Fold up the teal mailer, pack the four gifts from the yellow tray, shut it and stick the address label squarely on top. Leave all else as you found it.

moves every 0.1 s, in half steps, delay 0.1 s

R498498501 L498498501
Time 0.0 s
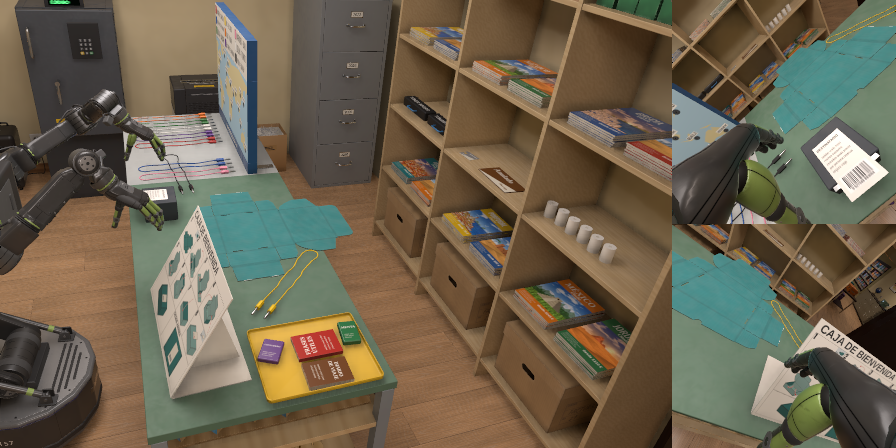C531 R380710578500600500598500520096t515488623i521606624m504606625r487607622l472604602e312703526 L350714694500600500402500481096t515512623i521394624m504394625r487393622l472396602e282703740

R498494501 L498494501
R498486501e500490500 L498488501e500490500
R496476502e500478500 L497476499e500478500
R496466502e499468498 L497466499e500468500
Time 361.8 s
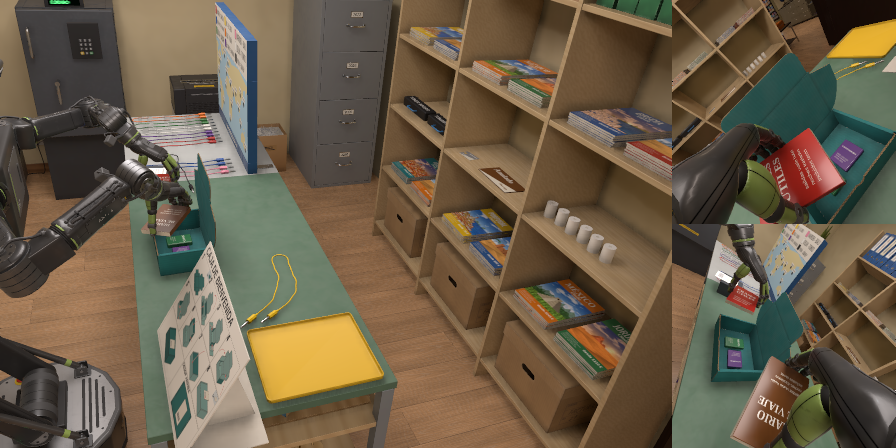C531 R406690557504599514523486596096t515482620i521608623m504607624r487607621l472602604e357671471 L380708635509600498401508495080t515500625i521405626m504405625r488405622l472407608e311681698

R491528513498492501500 L533564463501474506500
R491526513498492501500 L532564466501476506500
R490526512497492499500 L532570471501478506500
R492528511497492499500 L531578482500482504500
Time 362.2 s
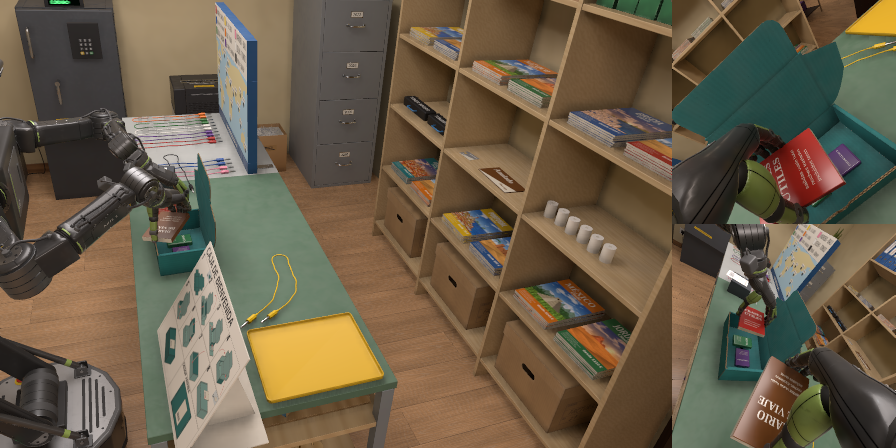C531 R405697559502599512518487598096t515482620i521608623m504607624r487607621l472602604e358673472 L388723627502600500403502474080t515500625i521405626m504405625r488405622l472407608e323686686

R492528511497492499500 L530588492499488503500
R491528513498494501500 L520592499e504540482
R491526513496494502500 L508592503
R491526513496492500500 L500570504
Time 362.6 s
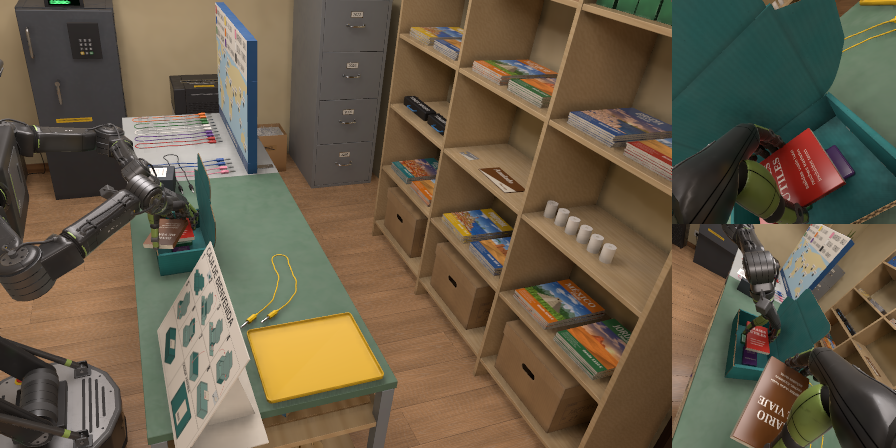C531 R404704561501599511512489599096t515482620i521608623m504607624r487607621l472602604e359675473 L395742624499600500406499465080t515500625i521405626m504405625r488405622l472407608e328695679

R492526511497492499500 L496542502
R494516505 L498518501
hold
R498496501500500500500
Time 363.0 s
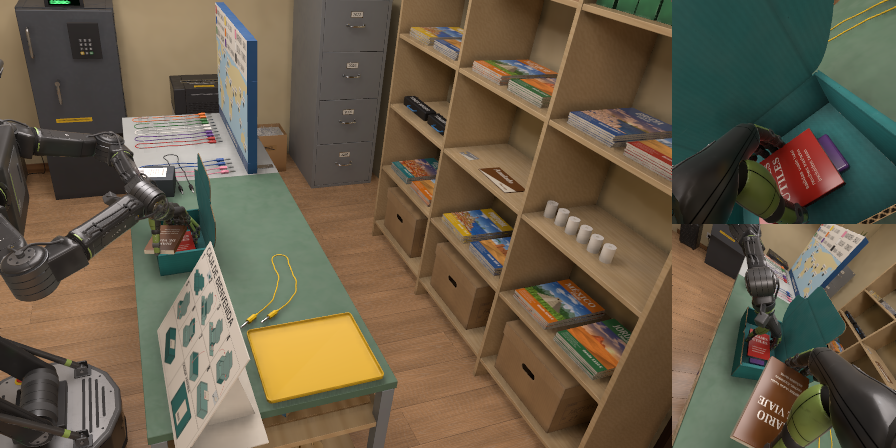C531 R402710563501600509507491599096t515482620i521608623m504607624r487607621l472602604e361676474 L396753624500600500406500465080t515500625i521405626m504405625r488405622l472407608e326700678

hold
Lt500486501i500507501m500504500
Lt500495500i500502500m500501500r500501500
Lt500501500i500499500m500499500r500499500l500499500
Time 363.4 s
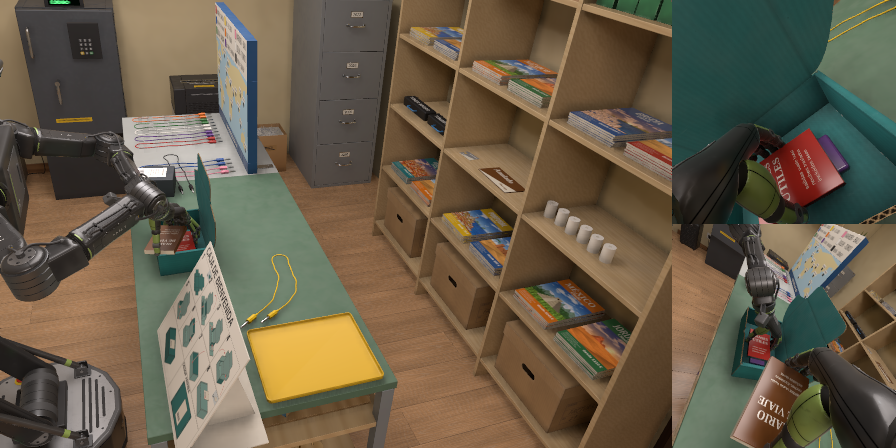C531 R402709563501600509507491599096t515482620i521608623m504607624r487607621l472602604e361676474 L396753624500600500406500465081t515501625i521405626m504404625r488405622l472407608e326701678

Lt500503500i500497500m500497500r500496500l500497499
Lt500504500i500498501m500495500r500496500l500495498
L496498502t500503500i500498501r500495500
Lt500503500i500497500m500495500r500495500l500494497
Lt500502499i500497499
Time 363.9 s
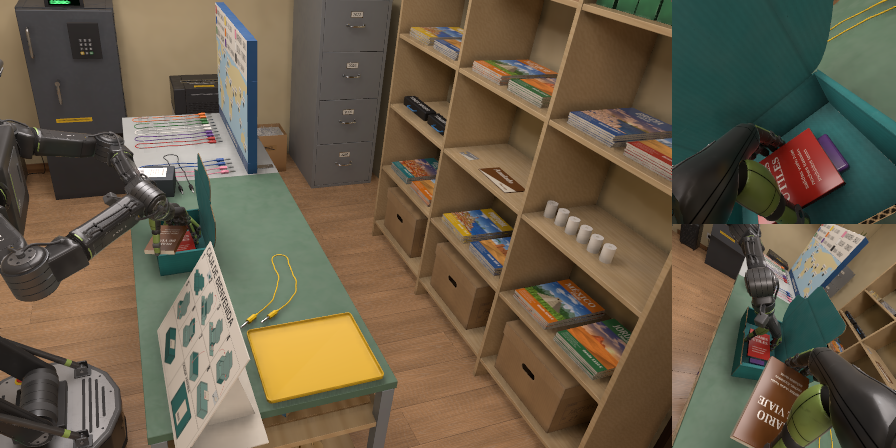C531 R403709563501600509507491599096t515482620i521608623m504607624r487607621l472602604e361676474 L396753624500600500406500465090t515506625i521401626m504400625r488400622l472402606e326701679

L498494501t500502499i500497499
L498476501t500502499
L498452501t500502500
L493426499i500499500
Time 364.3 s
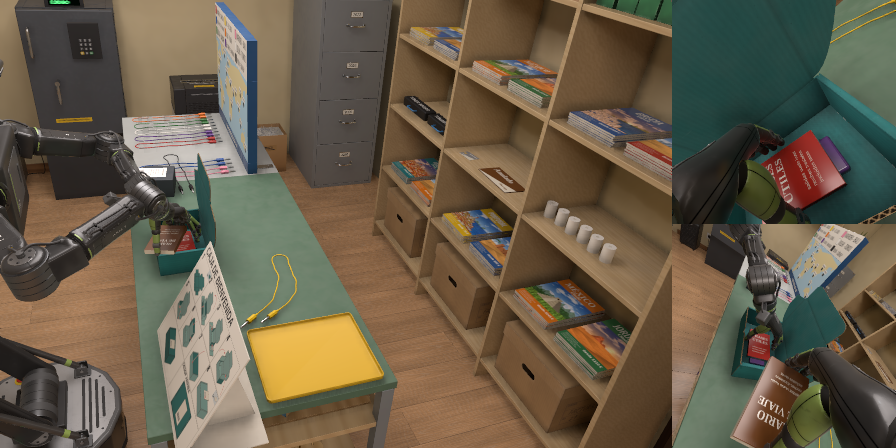C531 R403709563501600509507491599096t515482620i521608623m504607624r487607621l472602604e361676474 L396750624500600500406500465095t515508624i521398625m504397625r488397622l472399604e327700679

L485406501e505452511
Re500492500 L471406519492500497500e487452531
R495498507500498500500 L462424539484500495500
R487508542497492499500 L461450557479500493500
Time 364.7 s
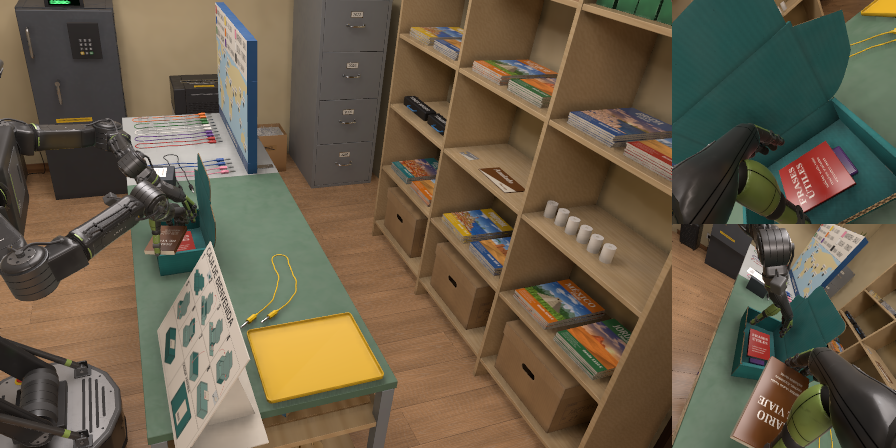C531 R403709563501600509507491599096t515482620i521608623m504607624r487607621l472602604e361675474 L392732626502600496406500465096t515509624i521397625m504397625r488397622l472399604e326691683

R482522580496484500500 L466472566476500492500
R481528597495480498500t498511502i499494502m500494501 L468486579472498489500
R481528597496478497500 L466488589468498489500
R478526594497480499500e548500579 L461488593465500488500
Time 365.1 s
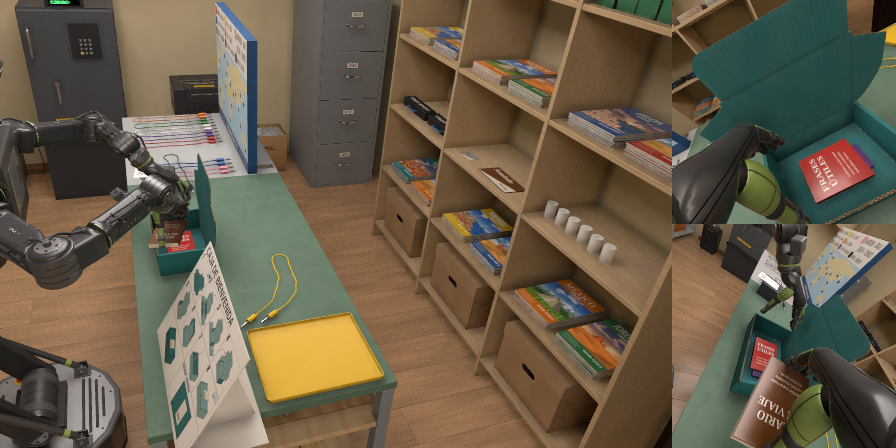C531 R399715579500600506495494600096t515482620i521608623m504608624r487607621l472602604e369676484 L385726641509597477407501464096t515509624i521397625m504397625r488397622l472399604e309692698

R478526594497480499500 L459488597465500488500e366496554
R478524591496480497500 L460488598465500488500
R479526589497480499500 L462488599464498487500
R483528582497482499500 L462492599464498487500
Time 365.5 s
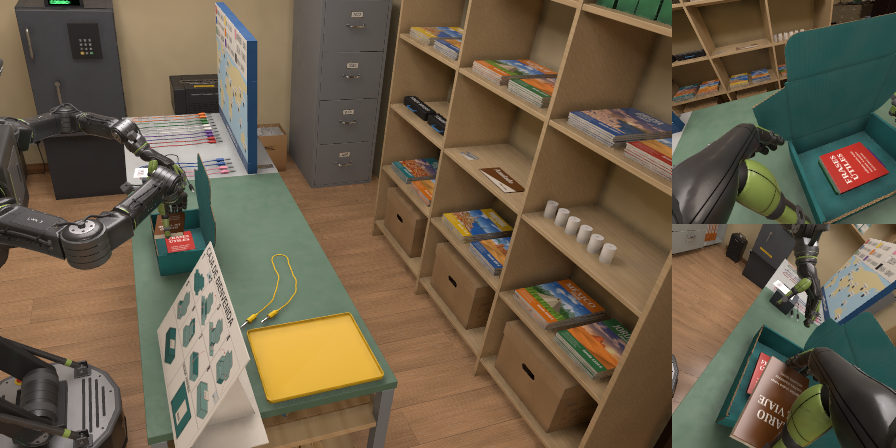C531 R395721600500600503480497598096t516483620i521608623m504608624r487607621l472602604e378676501 L377723661517587453406500465096t515509624i521397625m504397625r488397622l472399604e280692709

R486526574497484499500t496511502i500493502 L466490593467498487500
R489528568497486499500 L478490558479498490500
R493534562497486499500
R505552551499490498500
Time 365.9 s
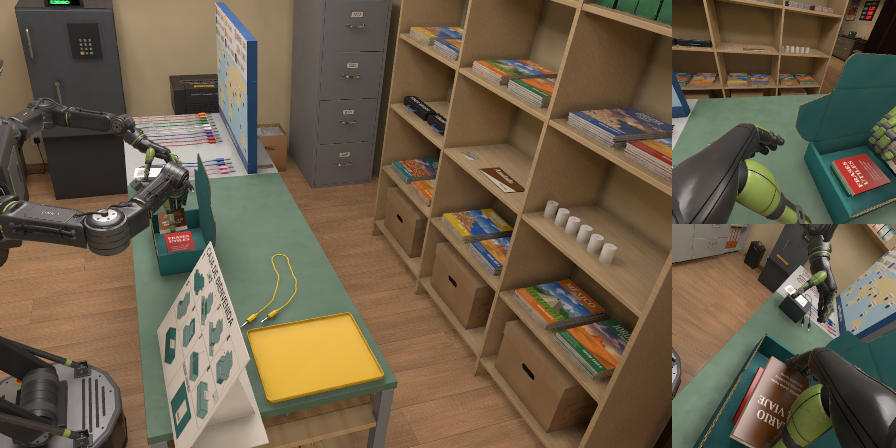C531 R392728616500600500468500595096t516483620i521608623m504608624r487607621l472602604e383679519 L371721677525574438407500464096t515509624i521397625m504397625r488397622l472399604e261689711

R516572537500494500500e501538555
R515586521502496499500e497540535
R508586507 L498498496
R504566498
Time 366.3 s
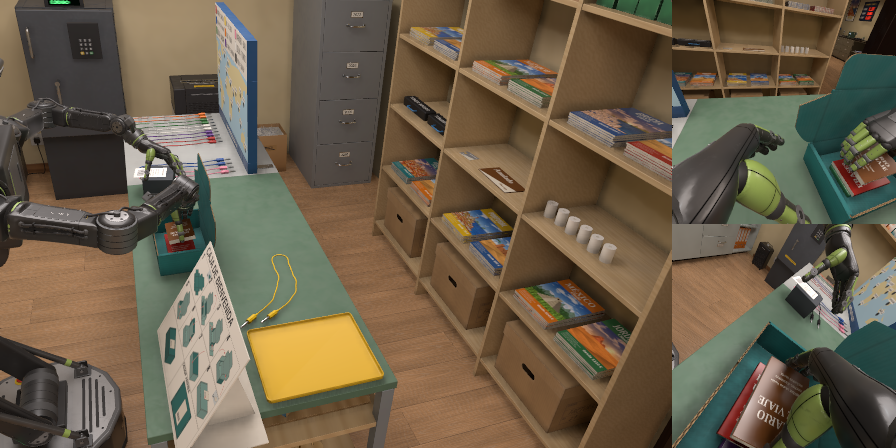C531 R395742623499600500464500593096t516482620i521608623m504608624r487607621l472602604e383687531 L371722676524574438407500464096t515509624i521397625m504397625r488397622l472399604e261689711

R501540497t495511502i501494502
R498518496
hold
R498508496497500499500
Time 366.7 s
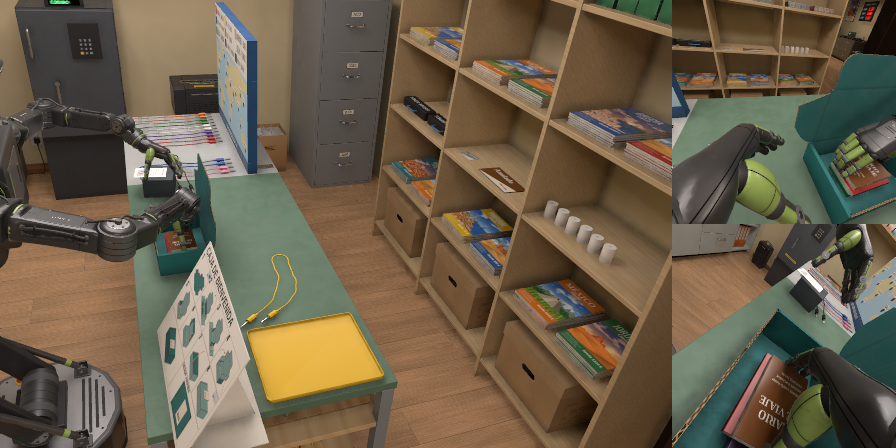C531 R395751624500600501464499593096t515482620i521608623m504608624r487607621l472602604e382692532 L371721676524575438407500464096t515509624i521397625m504397625r488397622l472399604e261689711

hold
hold
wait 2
L500498496
hold
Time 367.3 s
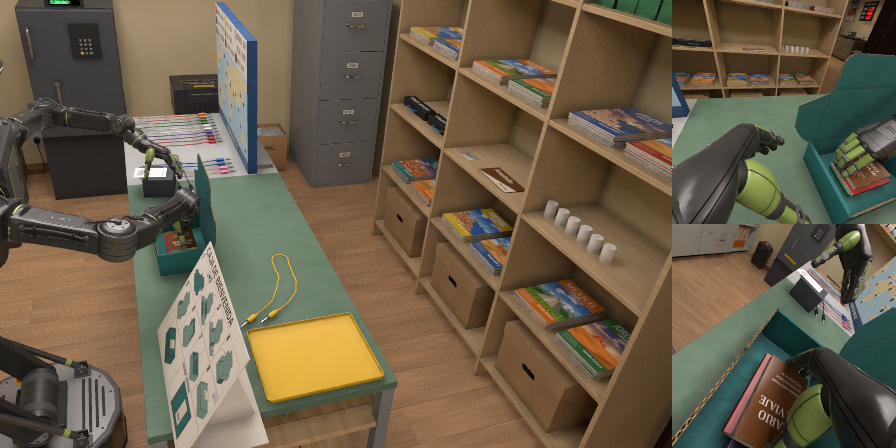C531 R395751624500600502464498593096t515482620i521608623m504607624r487607621l472602604e382693532 L371722676524574438407500464096t515509624i521397625m504397625r488397622l472399604e261689711

L500498496
hold
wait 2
R499498498500500500500t497511502
hold
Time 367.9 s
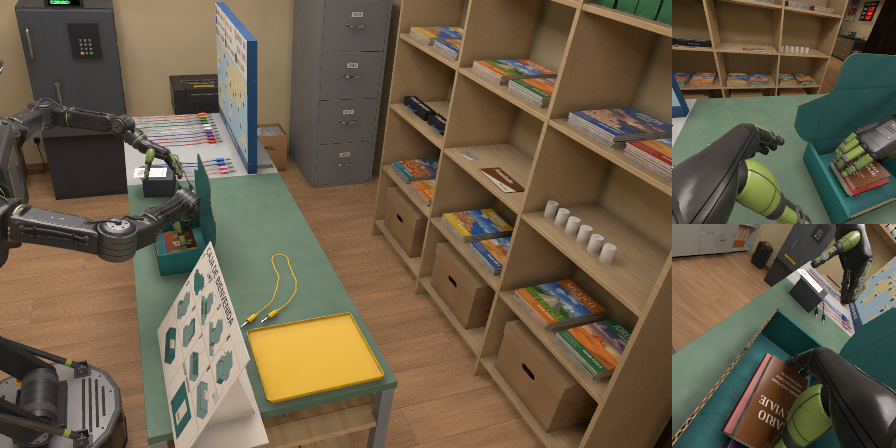C531 R395751624500600502464498593096t515482620i521608623m504607624r487607621l472602604e382693532 L371722676524574438407500464096t515509624i521397625m504397625r488397622l472399604e261689711

hold
hold
hold
R499498498500500500500
R499498498
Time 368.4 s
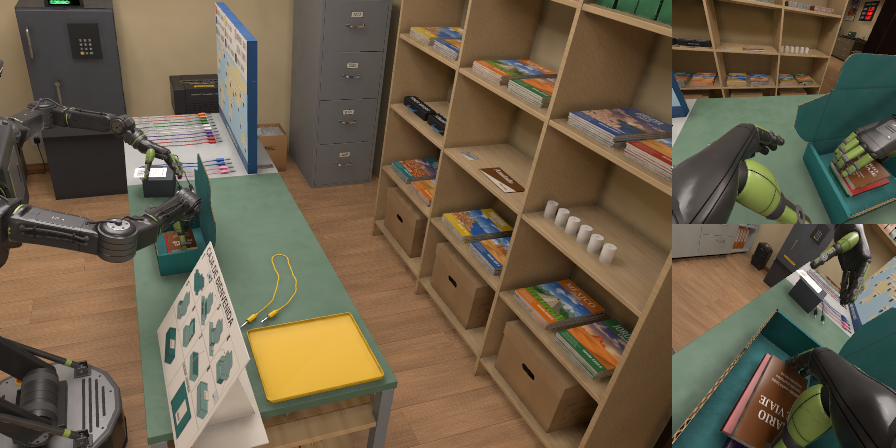C531 R395751624499600502464498593096t515482620i521608623m504608624r488607621l472602604e382693531 L371722676524574438407500464096t515509624i521397625m504397625r488397622l472399604e261689711

hold
Rt498511502r500492502
R499498498500500500500
hold
hold
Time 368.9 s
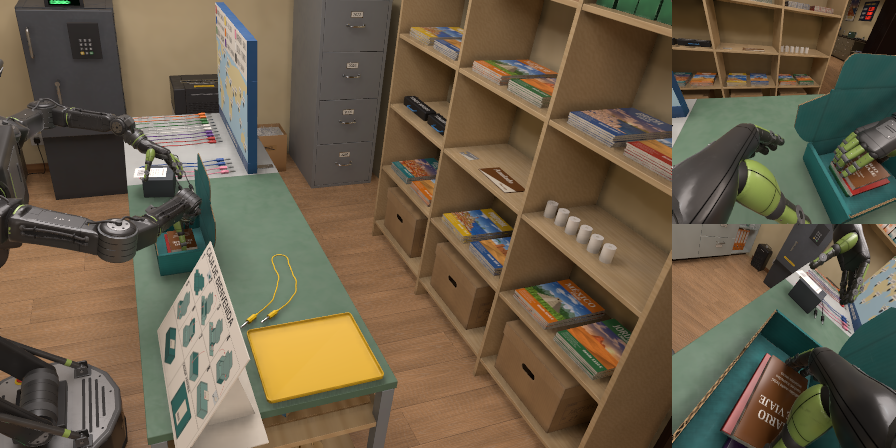C531 R396751624498600502464497593096t515483620i521608623m504608624r487607621l472602604e382693532 L371722676524574438407500464096t515509624i521397625m504397625r488397622l472399604e261689711

hold
Ri500494502m500494501r500493502
R498500496499500498500t498504501i500498501m500497500r500497501
R497504495496500496500t500499500i500501500m500501500r500501500
R496506493t500497498i500504498m500503498r500502498l500503498
Rt500496497i500506497m500504497r500503498l500505497
Rt503495497i500509495m500506496r500508495l500507496
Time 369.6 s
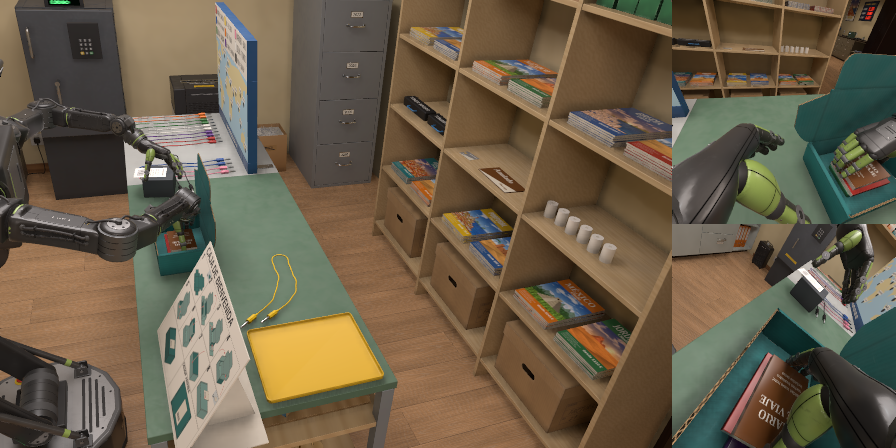C531 R395752624500600501464499593096t515480619i521610622m504609624r487609621l472602604e382693532 L371722676524574438407500464096t515509624i521397625m504397625r488397622l472399604e261689711

Rt499496497i501507494l500508495
R499498498t499500500i501505496
Rt499502501i500501498l500504497
Ri500499501m500501500
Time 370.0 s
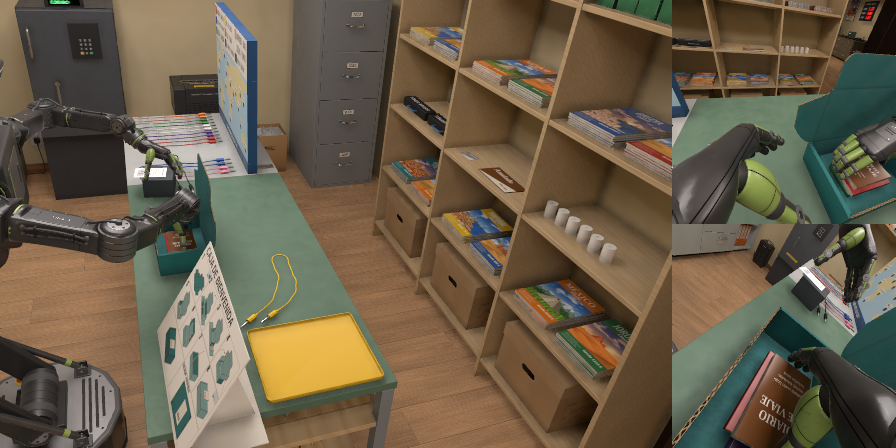C531 R395752623500600500464500593096t515476616i521616618m504615620r487616616l472611598e382693532 L371722676524574438407500464096t515509624i521397625m504397625r488397622l472399604e261689711

R499494498i500498501
R498464496500502500500l500501499
R498424496t499500500
R498418487502510499500
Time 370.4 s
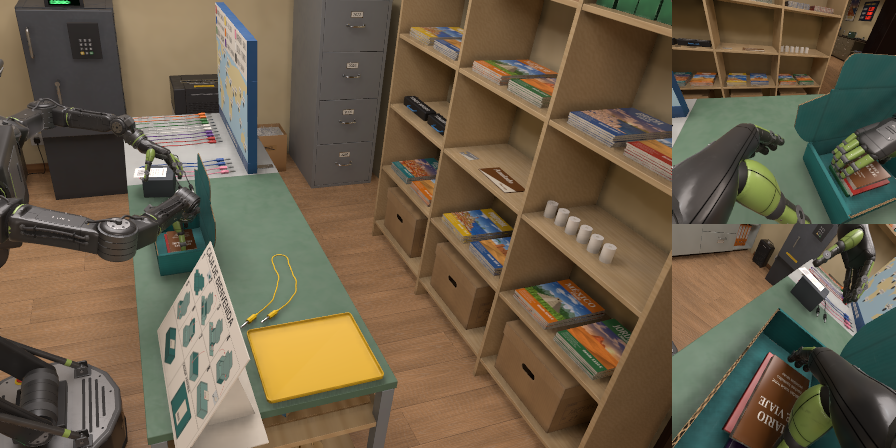C531 R395750624500600500464500593096t516478618i521615619m504616620r487617616l472613596e383691531 L372722676524574438407500464096t515509624i521397625m504397625r488397622l472399604e261689711

R497438477507520501500e503466456
R497460468510528502500
R496472466512532501500
R497478463513534500500
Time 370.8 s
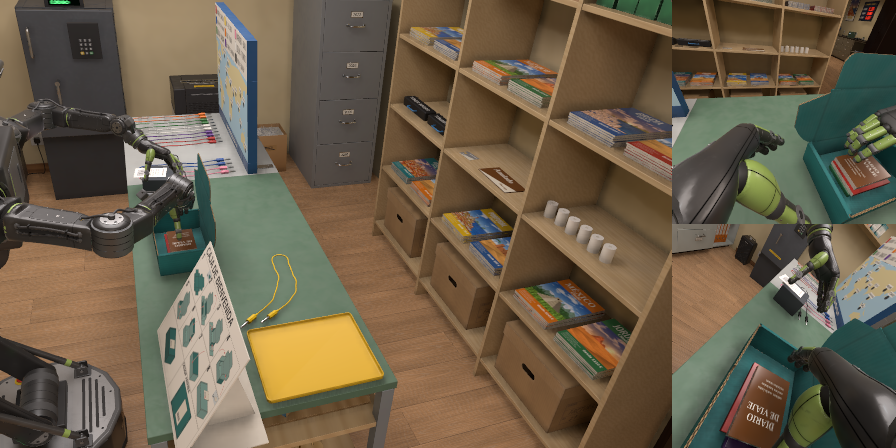C531 R395736620500600504477496597096t515478618i521615619m504616620r487617616l472612597e383684522 L371722676524574438407500464096t515509624i521397625m504397625r488397622l472399604e261690711

R496480462512534501500
R497484472510524502500
R496492488504510500500
R498498496500502500500
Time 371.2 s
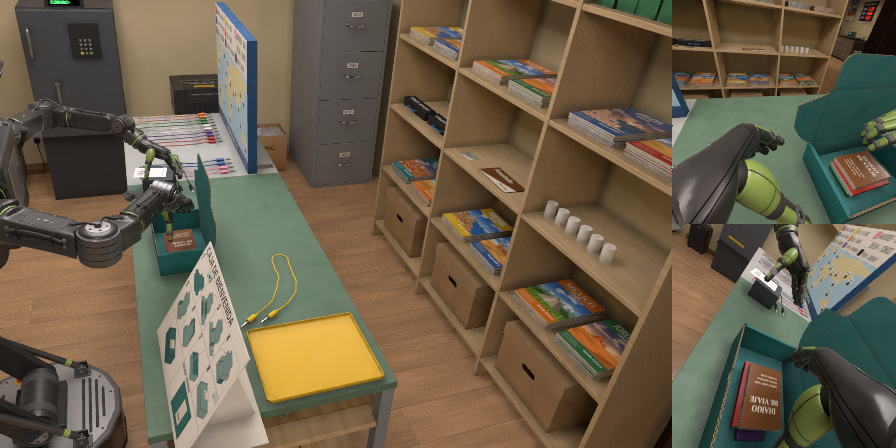C531 R395732613502599513500487599096t515478618i521615619m504616620r487617616l472612597e381681509 L371721675524574438407500464096t515509624i521397625m504397625r488397622l472399604e261690711

hold
hold
hold
hold
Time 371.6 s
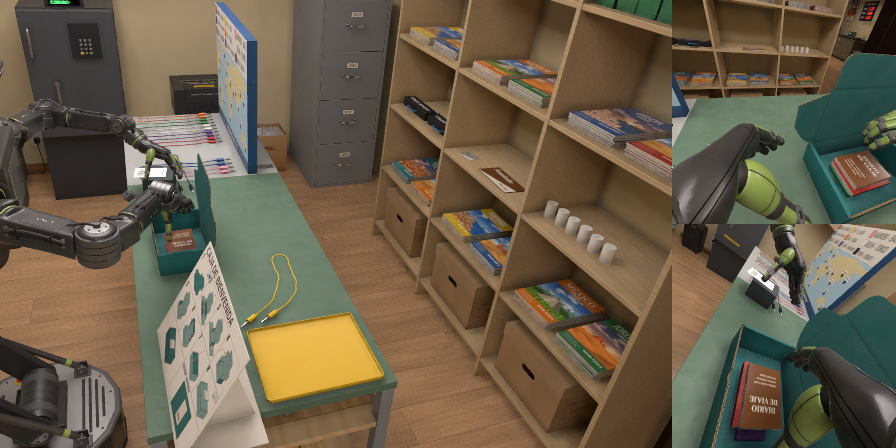C531 R395732613502599513500487599096t515478618i521615619m504616620r487617616l472612597e381681509 L371722676524574438407500464096t515509624i521397625m504397625r488397622l472399604e261690711

R499500494
hold
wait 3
Rt500502502i500498502m500499501r500499500
Rt500505504i500495504m500496503r500497502l500501500
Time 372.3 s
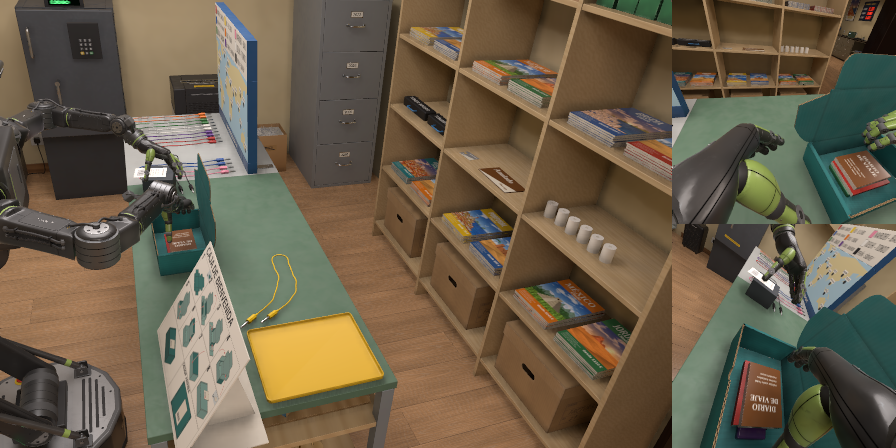C531 R395732613502599513500487599096t515478618i521615619m504616620r487617616l472612597e381681509 L371722676524574438407500464096t515509624i521397625m504397625r488397622l472399604e261690711

Rt501509505i500492505m500493504r500494504l500498502
Rt500508504i500492504m500492504r500492505l500494504
Rm500494503r500493504l500493505
Rl500496503
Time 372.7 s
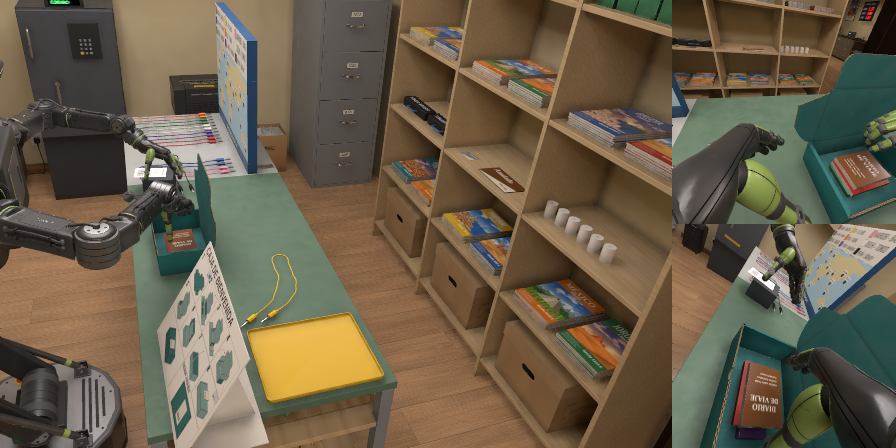C531 R395732613502599513500487599096t515485622i521608623m504610624r487611620l472609599e381681509 L371722676524574438407500464096t515509624i521397625m504397625r488397622l472399604e261690711

Rl500498502
hold
R498498496502508499500t500510502i500490502m500489500r500489500l500492505 L509498500497500499500t500495500i500509500m500505500r500505500l500504502
R498498496506520499500i500488501m500488499r500488500l500491505 L530498505494500496500
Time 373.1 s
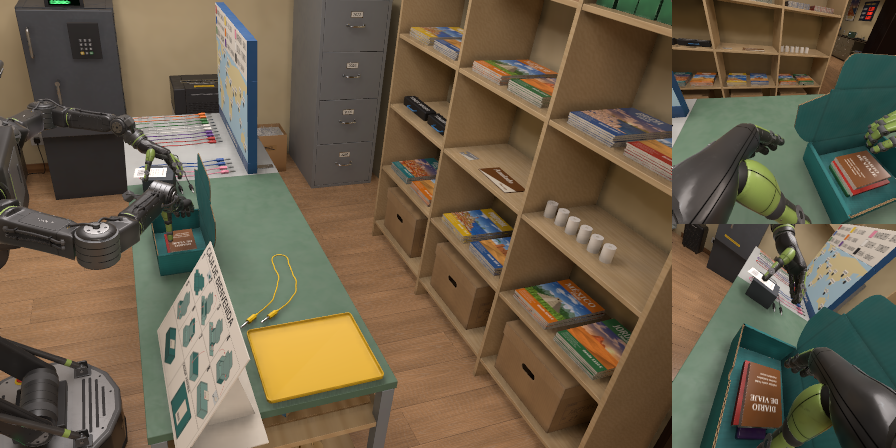C531 R395732613502599513500487599096t515488623i521606624m504607626r487607622l472605602e381681509 L371722676524574438407500464096t515509624i521397625m504397625r488397622l472399604e261690711

R500500496510528502500t500508501i500494501m500490500l500493504 L545500509491500496500t500495500i500503499m500505500r500505500l500504502
R500504496512530501500t500504500i500497499l500499501 L551502508489500496500i500498500m500501500r500505500l500502501
R498522496509526500500t500506500i500498500l500499500e496506487 L548502503489500496500t500492501i500503500m500503500
R496554497504514500500t500501500i500498500 L546504497491500496500t500498500i500502500m500503500
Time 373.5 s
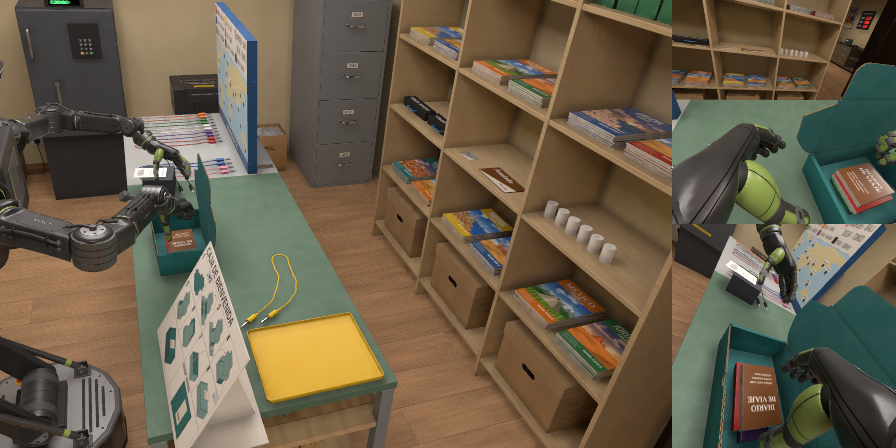C531 R395733613504598518518482597082t515498625i521596626m504595625r487595622l472596607e380681505 L380722677526570433407500464085t515503624i521404625m504402625r488403622l472404607e269693711

R496576497503506501500 L541506488494500496500t500492501i500504500
R498580496l501498501 L534512474495498498500t500502500i500499500
R499564498 L525514461496498497500m500501500
R498546496 L516518452t500504499
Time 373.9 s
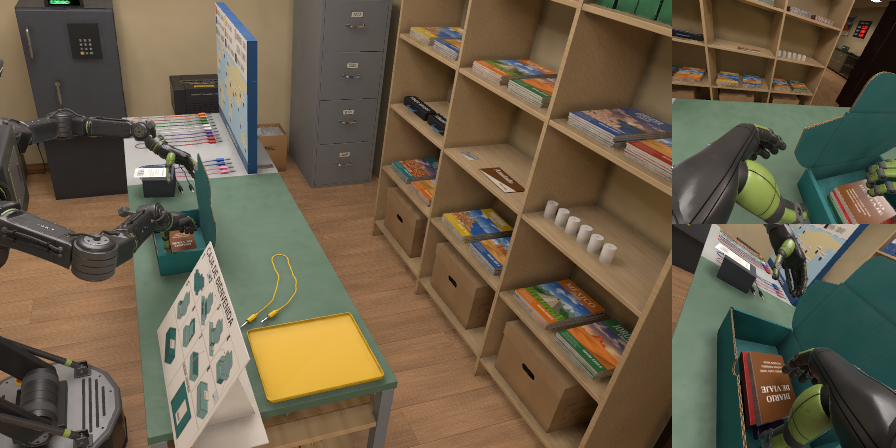C531 R395747613505598520525480595080t515499625i521594626m504594626r487595622l472595607e379689506 L389724675527565429407500464076t515497625i521407625m504405625r488405622l472404607e277697709

R496526497l500501500 L510518457
R497522495 L504508478
L502502495
Ri500499500
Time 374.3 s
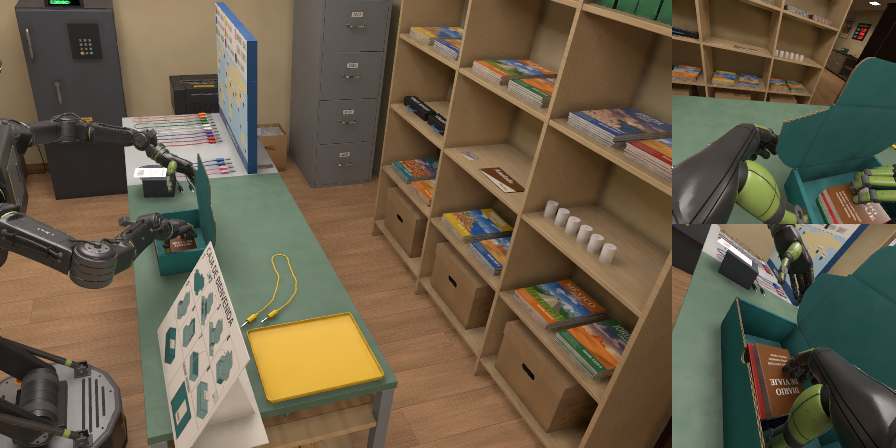C531 R395751613506597523525476594081t515499625i521595626m504596624r487595622l473595607e378693505 L392727667528564429407500464080t515501624i521406625m504406625r488405622l472404607e281699708

hold
Rm500498502
hold
L498498501
hold
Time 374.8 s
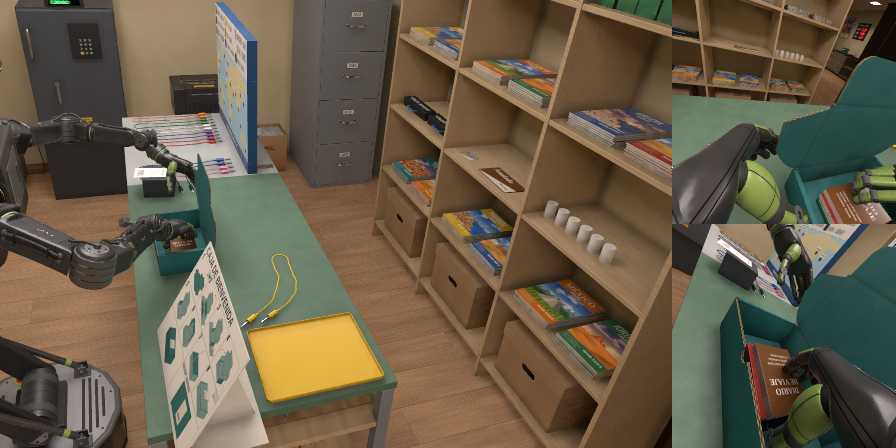C531 R395751613507597523525476594081t515499625i521595625m504595624r487595622l473595607e378693505 L392727667528564429407500464080t515501624i521406625m504406625r488405622l472404607e281700708

Rm500498503
L500500500
hold
L497500499
L479500493501500497500
Rm500498502 L454502485504500494500
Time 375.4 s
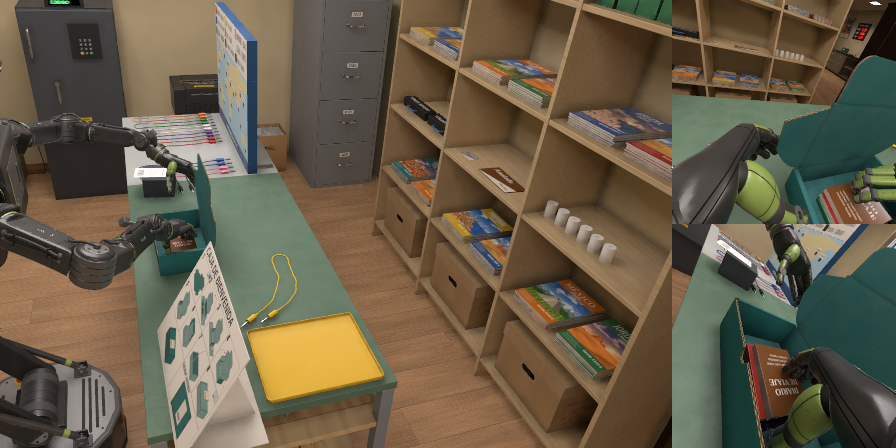C531 R395751613507597524525475594081t515499625i521594626m504595625r487595622l473595607e378693505 L392727667528564429407500464080t515501624i521406625m504406625r488405622l472404607e281700708

L447506475509500491500
L452510466514500488500
L465508453521500489500
L480502443528500488500
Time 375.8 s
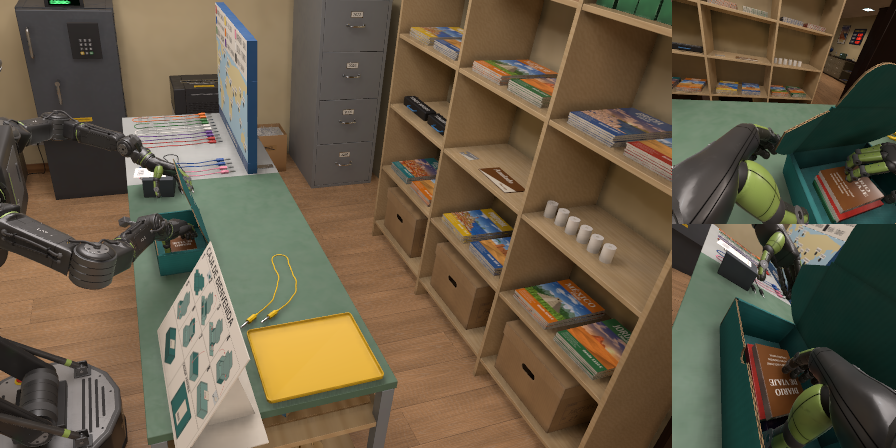C531 R395751613507597524525475594080t515499625i521594626m504594625r487595622l473595607e378693505 L381730662533568435407510463082t515501624i520403625m503404625r488405622l472404607e271698709

L499496440533498486500i501504500e521524492
L510494444534496488500i502507501
L517492445534496492500i503509502m500502500
L522494445534496492500i503511502
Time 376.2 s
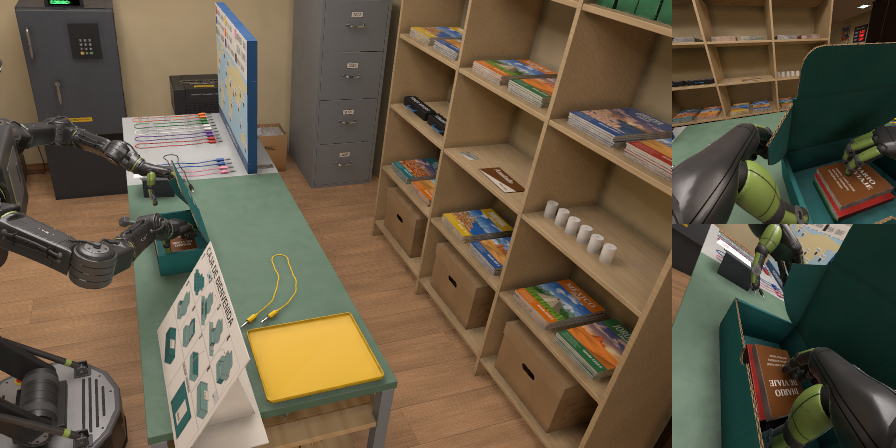C531 R395751613507597524525475594080t515499625i521594626m504594625r487595622l473595607e378693505 L381730655541578452410525463084t515501624i517399623m504405625r488405622l472404607e274702708

Rm500500502 L526496449535494494500i504512502
L530500454533490495500i506512502m501500500
L535502462533486495500i504511502m500499500
Rm500500502 L537502475532484497500i503506501
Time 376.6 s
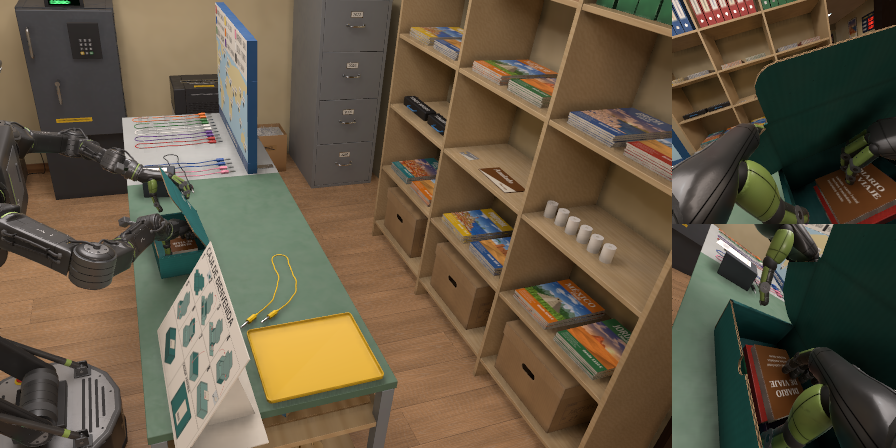C531 R395751613507597524525475594080t515499625i521594626m504595625r487595622l473595607e378693505 L388729646549585479416540464078t515501624i522410625m504406625r488405622l472404607e287710702

R496520497 L539504480531482500500i501501501
Rm501498502 L541508479530482501500i501498500
L513508482521494505500i500497500
L480508487507508510500i500496500e497488508
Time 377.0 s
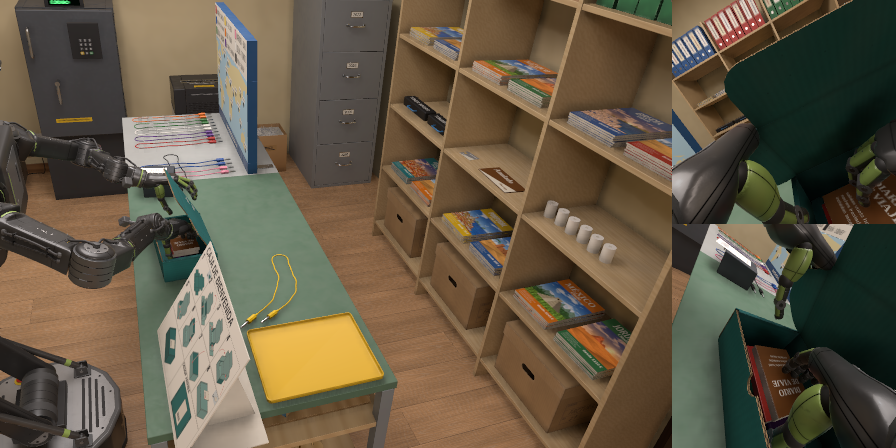C531 R395751613507597523525476594082t515499625i521594626m502597626r487595622l473595607e378693505 L395729645553585501422549462077t515501624i523412626m504406625r488405622l472404607e301715694

Rm502495501 L458502492500520513500i499496500e472474529
Rm502493501 L449494496497526517500i499496499
Rm502492501 L446488500498530519500i498497499
Rm502490501 L451488500500530518500
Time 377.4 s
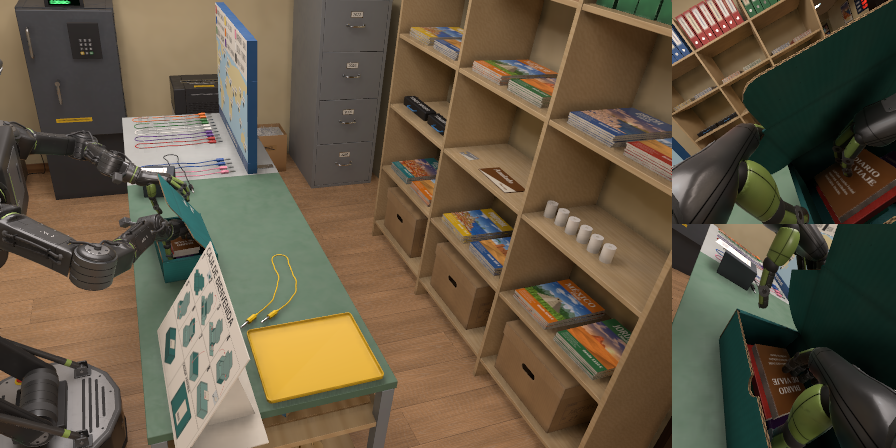C531 R396751613507597524525475594083t515499625i521595625m504599625r487595622l473595607e378693505 L386729643543590493412540474082t515501624i523403625m504405625r488405622l472404607e296711699

Rm502490501 L468492498501520511500
Rm502489501 Li499507501
Rm501489501 Li499508501m501503500
Rm501488501 Li499510501m501504500
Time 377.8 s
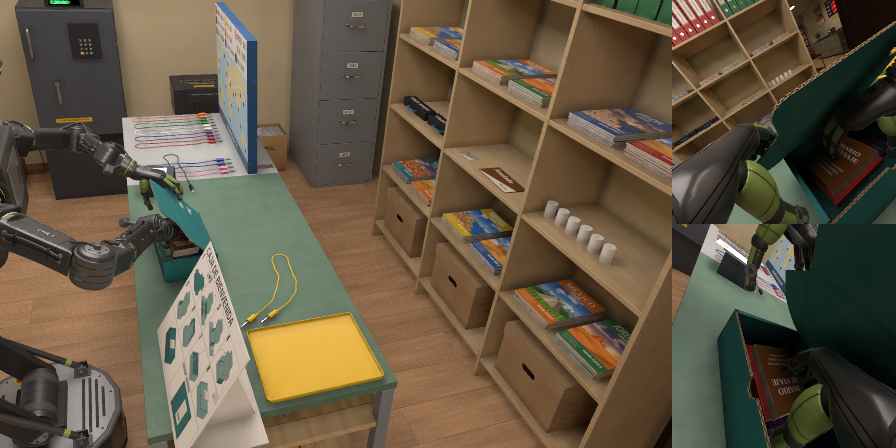C531 R395751613507597524525475594082t515499625i521594625m505598625r487595622l473595607e378693505 L380728643537592488408535485084t515501624i521400624m503403625r488405622l472404607e290705703

Rm500487501 Li500511502
L504498498501486502500i500511502m501504500
Rm500486501 L511494499501472502500i500512502
L518494500501464502500i499511501m500504500
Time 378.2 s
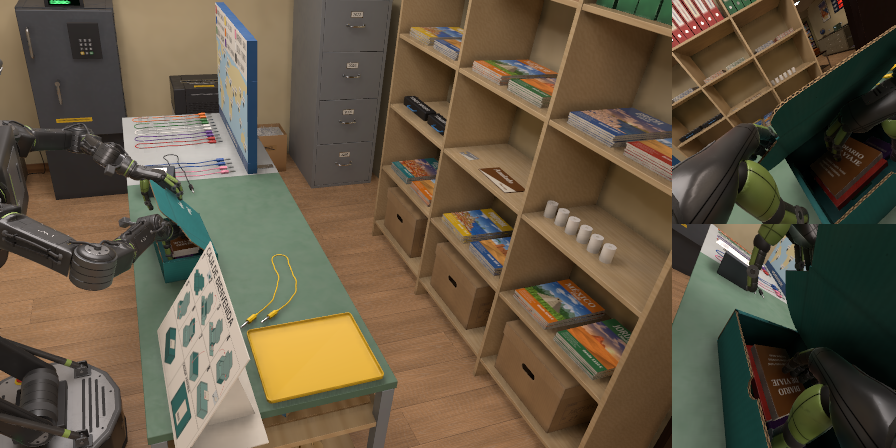C531 R395751613507597524525475593082t515499625i521594626m504598625r487595622l473595607e378693505 L381727643537592491409535479081t515501624i521404625m504406625r488405622l472404607e292706702

Rm500485501 L521494503501462502500i499509501m500500501
Rm501485501 L520494504500466500500i500505500m499498500e551506468
Rm501484501 L517492507498472501500i500502500
L514492520497484504500
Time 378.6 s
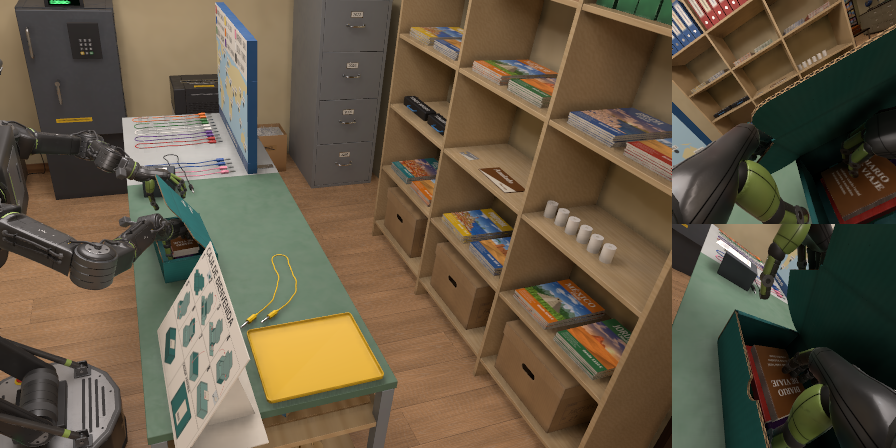C531 R395751613507597524525475594082t515499625i521594626m504597625r487595622l473595607e378693505 L385726644538592499416534459076t515501624i520412626m504407626r488405622l472404607e303709696

L513492536494496505500i500499500
Ri499500499m500483500 L506494553493510508500i500498500
L495496565494520510500i500497500
Ri500501499 L478496576496528511500i500496500
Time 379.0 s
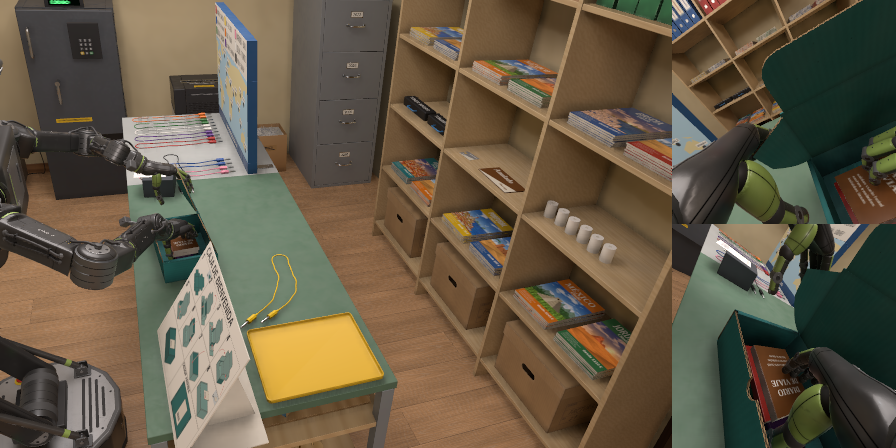C531 R396751613507597524525475594081t515499625i521594625m504596625r487595622l473595607e378693505 L387725653533594496415528456078t515501624i521410626m504406625r488405622l472404607e301707698

Ri500501500m500483500 L463498574499532512500
Ri501500501 L457498553502534508500i500498499
Rm501483501 L456500529504532507500
L454500507505532506500i500499500
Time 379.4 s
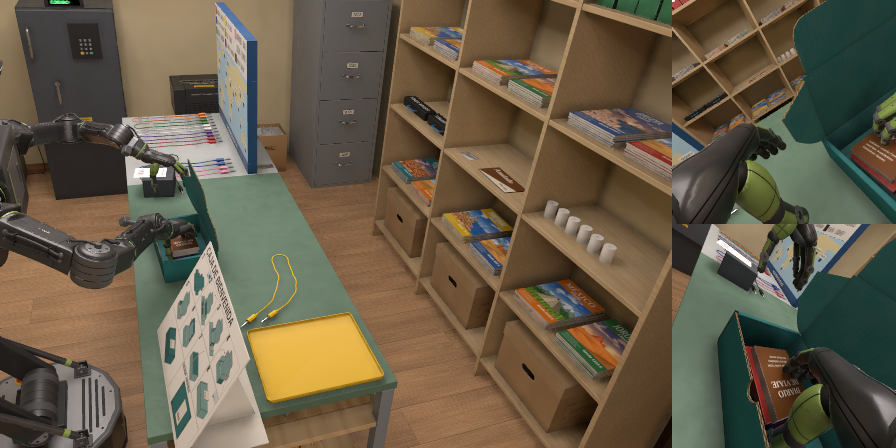C531 R395751614507597524525475594081t515499625i521595625m503596625r487595622l473595607e378693506 L379725666524597489405521477080t515501624i521407625m504406625r488405622l472404607e283700707

Rm501482501 L452500493506532504500
R496518491m501482500 L453502486506534504500
L456504484507536505500
R496516491 L465506479507536505500
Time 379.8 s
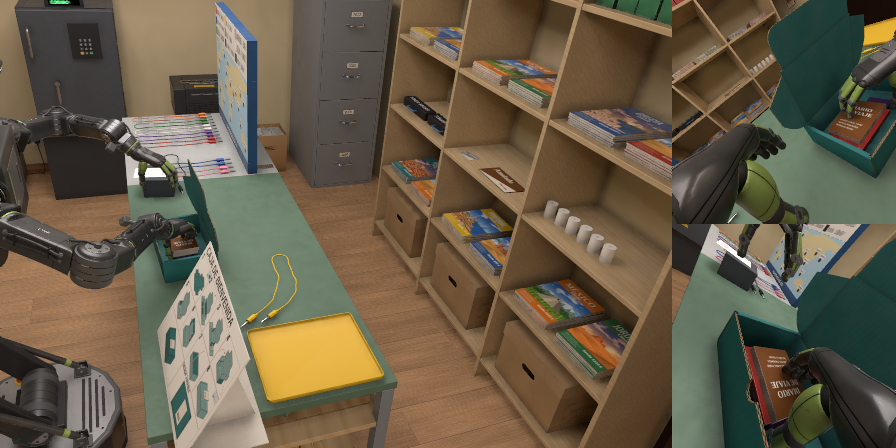C531 R395751614507597524525475594080t515499625i521594626m504594625r487595622l473595607e378693506 L369726665518598489402518503080t515501624i521406626m504406625r488405622l472404607e272695710

R497516490 L477506476507536505500
R497514490 L487508473506536504500e507490501
R497514490m501489500 L497508472506534504500e518496500
Rm501491500 L505508470506532504500
